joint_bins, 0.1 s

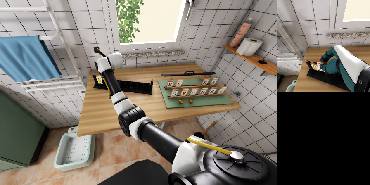R joints 54 -10 67 -7 -67 52, 743 -114 146, 35 51 -79, 82 -57 0, 2, tips 14 36 124, 23 54 125, 6 54 126, -10 43 56, -22 42 51. Torso joints 328. Base. Camera 91 -40 570, 62 -33 -72, -45 -89 2

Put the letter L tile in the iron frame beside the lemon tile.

128 127 127 125 130 129 0 128 128 128 128 128 128 128 128 128 128 128 128 128 128 128 128 128 128 128
